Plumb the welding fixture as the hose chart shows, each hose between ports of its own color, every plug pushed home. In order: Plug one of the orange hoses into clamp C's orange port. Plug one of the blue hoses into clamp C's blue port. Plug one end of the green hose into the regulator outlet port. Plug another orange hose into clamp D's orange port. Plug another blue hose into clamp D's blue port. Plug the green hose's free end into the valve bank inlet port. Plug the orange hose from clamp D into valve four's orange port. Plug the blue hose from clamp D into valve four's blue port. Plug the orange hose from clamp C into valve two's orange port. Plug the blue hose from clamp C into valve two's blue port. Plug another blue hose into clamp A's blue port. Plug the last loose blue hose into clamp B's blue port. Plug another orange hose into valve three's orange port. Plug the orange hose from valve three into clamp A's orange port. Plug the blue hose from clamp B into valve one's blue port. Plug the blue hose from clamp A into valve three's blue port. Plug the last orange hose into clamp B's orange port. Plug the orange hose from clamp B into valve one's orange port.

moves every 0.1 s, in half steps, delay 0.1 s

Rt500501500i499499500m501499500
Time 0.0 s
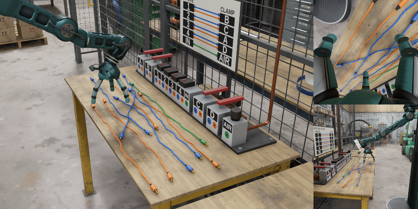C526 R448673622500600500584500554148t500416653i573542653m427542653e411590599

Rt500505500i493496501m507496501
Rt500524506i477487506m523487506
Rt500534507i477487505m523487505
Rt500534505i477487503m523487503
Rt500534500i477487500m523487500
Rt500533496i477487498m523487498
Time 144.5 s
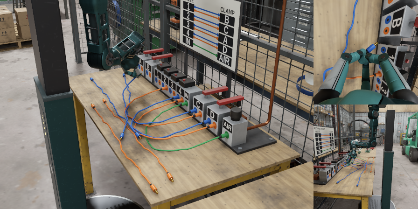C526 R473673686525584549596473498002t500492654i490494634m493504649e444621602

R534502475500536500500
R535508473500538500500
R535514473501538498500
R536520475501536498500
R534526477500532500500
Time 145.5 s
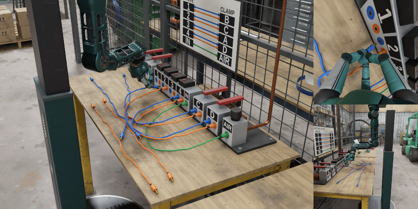C526 R491683675547584527580473446001t500493655i490494634m493504649e440621596

Rt500515494m515491488
R500502500500500500500
hold
R500500500
hold
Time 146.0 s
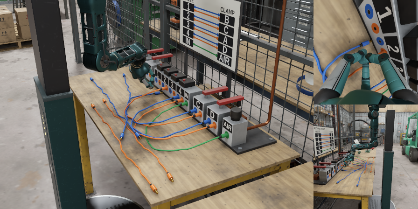C526 R492684675547584527579473445000t500494656i490494633m495503648e440621597

hold
hold
hold
hold
hold
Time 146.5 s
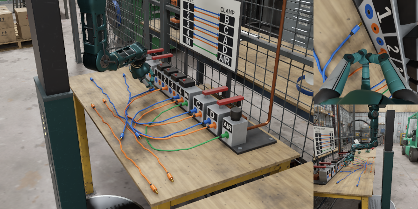C526 R492683675547584527579473446000t500494656i490494633m495503648e440621597

hold
hold
hold
Rt500489499m493504505
hold
Rt500493498
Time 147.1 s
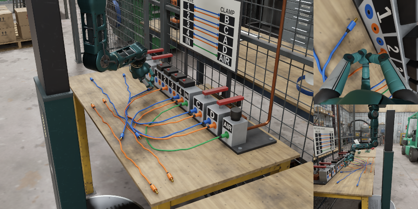C526 R492683675547584527579473446000t500493655i490494633m494503648e440621597

Rt500498498
hold
hold
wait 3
R493488496
R484476491
